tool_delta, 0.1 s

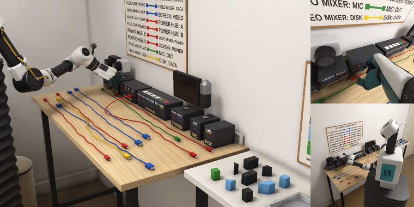R -220 526 1953, 15 87 48, 96 -1 -29, 12, tips 15 27 124, 15 66 126, 6 43 74, -10 40 66, -21 39 59. Base. Camera 600, -1 31 95, 100 3 0

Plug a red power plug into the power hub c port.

R492498517501500499501t500500500i500500500m500500500r500500500l500500499 B500500500
